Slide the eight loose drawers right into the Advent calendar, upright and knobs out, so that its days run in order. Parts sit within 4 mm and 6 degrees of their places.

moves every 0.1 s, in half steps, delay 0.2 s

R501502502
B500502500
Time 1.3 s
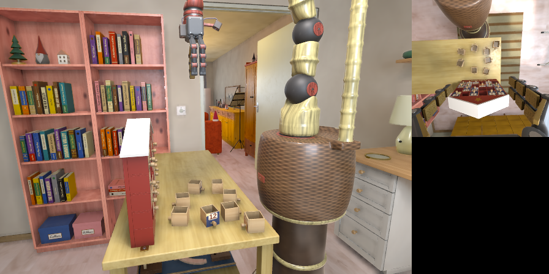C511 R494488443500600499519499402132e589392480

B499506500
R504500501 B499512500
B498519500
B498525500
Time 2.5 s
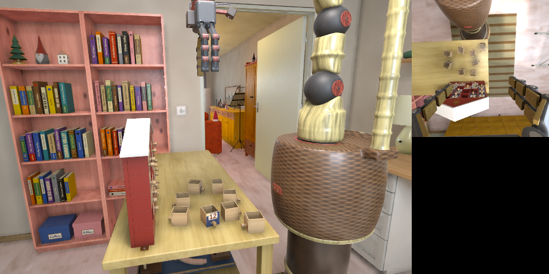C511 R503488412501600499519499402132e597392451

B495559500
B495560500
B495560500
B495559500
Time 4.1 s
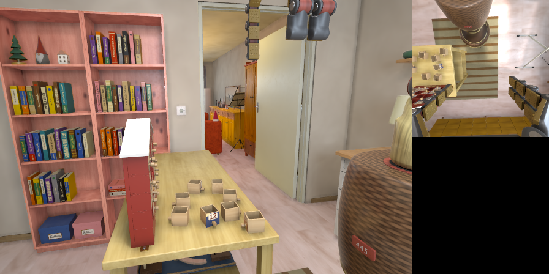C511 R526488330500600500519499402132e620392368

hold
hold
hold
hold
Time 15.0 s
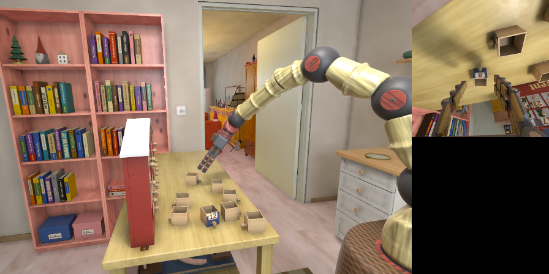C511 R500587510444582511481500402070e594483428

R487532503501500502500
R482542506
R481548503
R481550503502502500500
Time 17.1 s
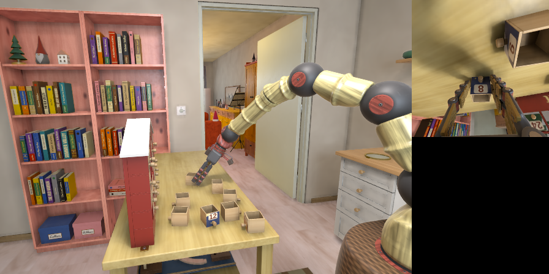C511 R492604512444582512480501402049e586494434

hold
R502498499500500500504
R503486497
R500470490
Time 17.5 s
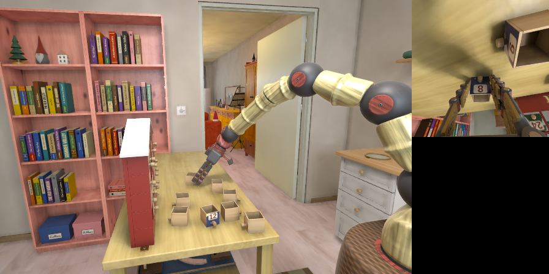C511 R492604512444582512480501402049e586494434

R498450467500498502500
R497440437
R495440410501496502500
R493448393501492504500
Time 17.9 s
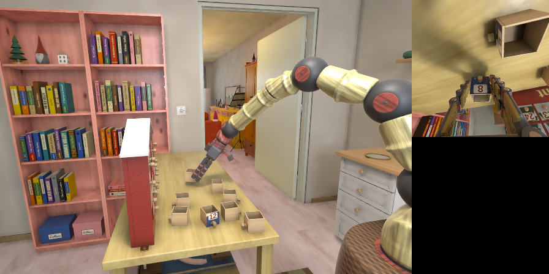C511 R492597508443581512481500402049e588490431

R493456387499490506500
R491460387498488508500
R491460387498488508500
R491460385501488506500
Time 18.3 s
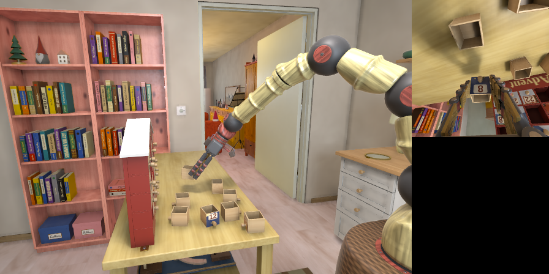C511 R490586485440579510485501401049e593478416

R491460385501488506500
R491460385498488508500
R491458385498488508500
R491460385498488508500
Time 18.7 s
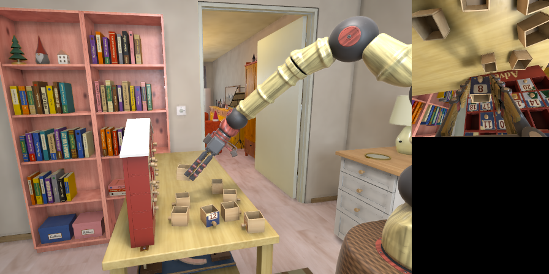C511 R487577461435576505493501400049e600471402

R489460386499490506500
R487462392499492504500
R483468409499494504500
R480476431
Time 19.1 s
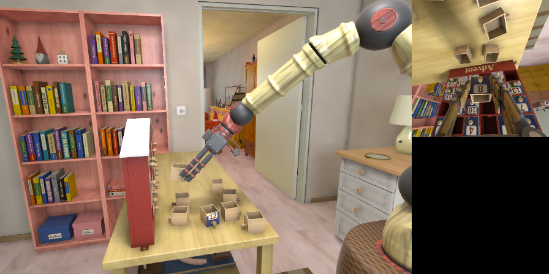C511 R485568437431573501500501400049e608466389

R479486460
R480494481
R488500491
R493500496
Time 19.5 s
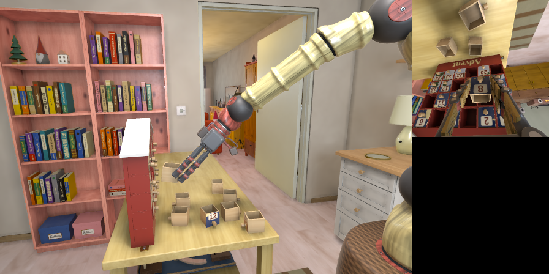C511 R480563424431572499502500400049e610463384

hold
hold
hold
hold
hold
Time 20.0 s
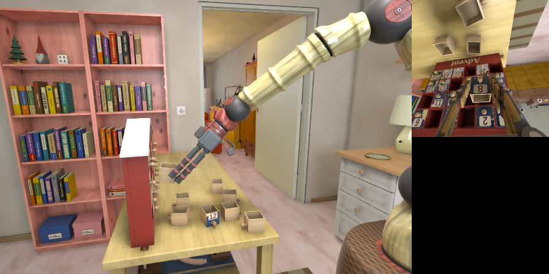C511 R479563423430572499502500400049e609463384

R495498497
R485496494
R480496491500500502500
R480498491
R485500494
R491500496
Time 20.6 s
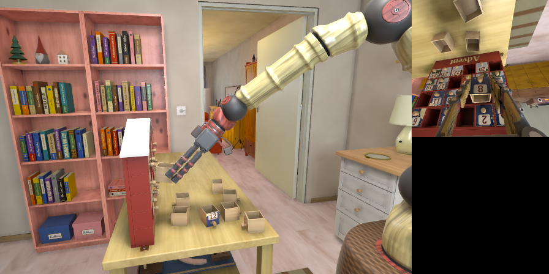C511 R476563422430572498502500400049e607463384

R496506493
R500508490
R498504493501494496500
R494498499500490492500
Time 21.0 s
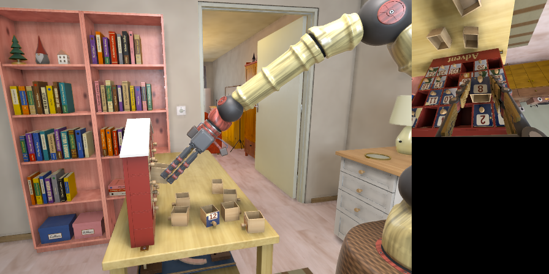C511 R473563421430571498502500400049e605464385

R487494501499486487500
R483494502501486486500
R479492501503486488500
R477494501502488490500
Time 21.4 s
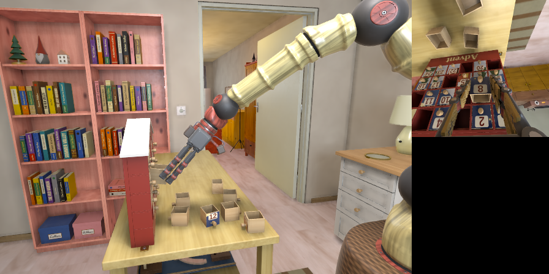C511 R471563421434575495508500400049e601464386

R482494500502492492500
R485496501501494494500
R492496500
hold
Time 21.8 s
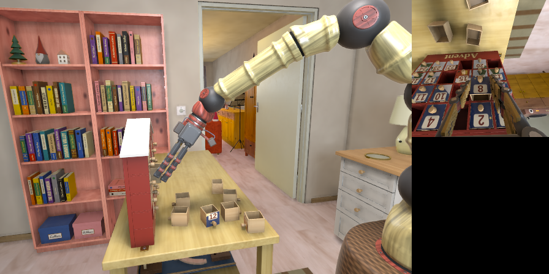C511 R466561422441580490517500401049e595465389

hold
hold
R502500499500500500521
hold
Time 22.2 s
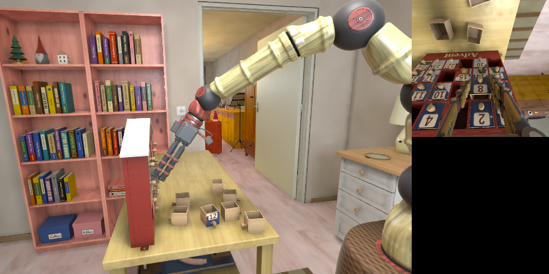C511 R465561422443581490518500402049e593465390

hold
hold
hold
hold
hold
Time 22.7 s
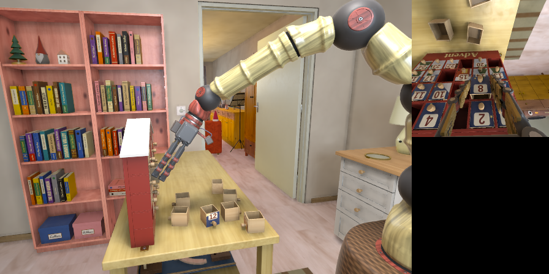C511 R465561422443581490518500402056e593465390

hold
R504500499
R513500499
R524500502
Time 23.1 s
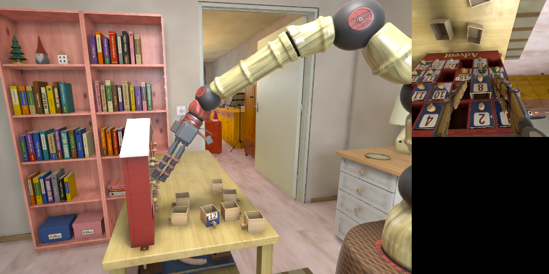C511 R465561422443581490518500402070e593465390

R539500508
R545498517
R529492534
R502490542499500498500
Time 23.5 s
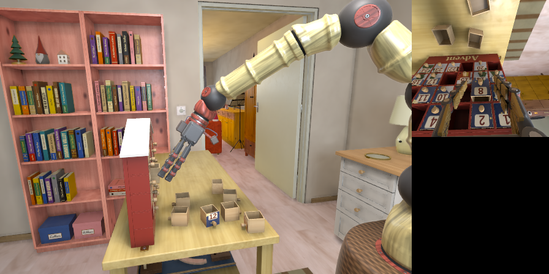C511 R470561423442581490518500402070e596464389

R474494531
R458498510
R460498496
R469496490
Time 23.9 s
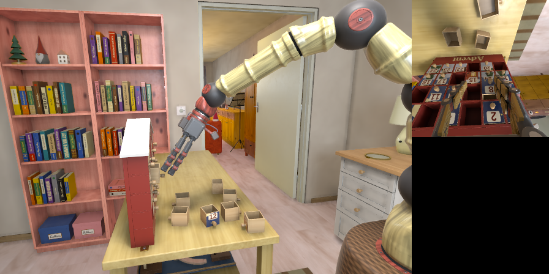C511 R469559430443582489518499402070e595465392

R481496493
R488500497
Re489492502
hold
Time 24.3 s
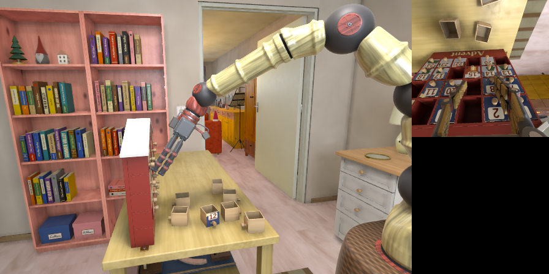C511 R462559429444582489518499402070e590467393

hold
hold
R515500499
R532500504
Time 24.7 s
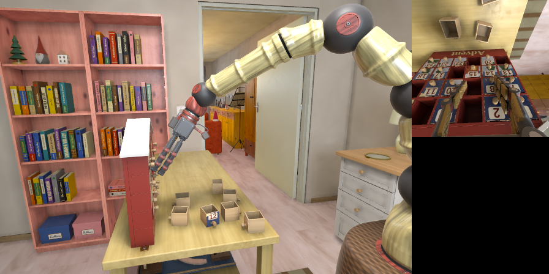C511 R462559429443582489518499402070e589467394

R564504516
R590510526502502500500
R605522534500506500500
R608530537500510500500
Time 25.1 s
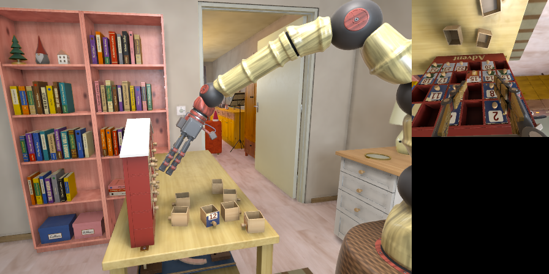C511 R471559432443582489518500402070e594465393

R609538541500512498500
R609540541500512498500
R609540541500512498500
R609540541501512496500
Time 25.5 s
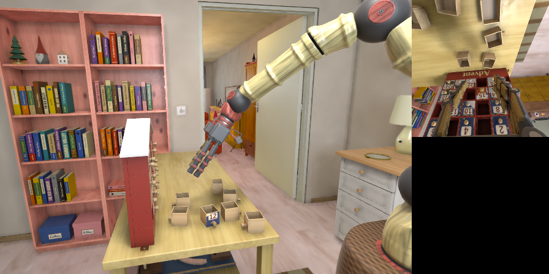C511 R494566440442581494511500401070e607461391

R609540543501512496500e536490496
R609540543500512498500e534492496
R609540543500512498500e532498495
R607544541500510498500e529502501
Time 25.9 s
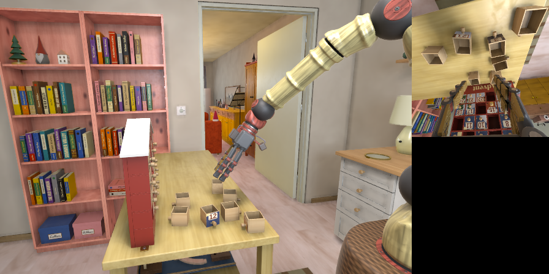C511 R517574450442582499502500400070e617460389

R592542535500506498500
R573542530
R543538519500502498500
R518534509
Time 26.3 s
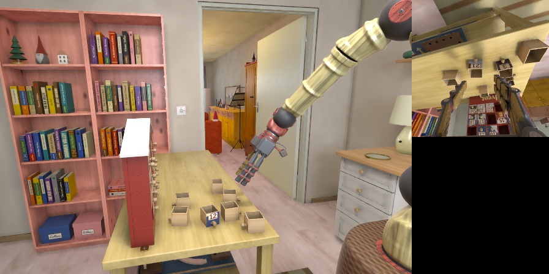C511 R538582458442581502496500400070e623461390

R503520503
R500510500
hold
hold
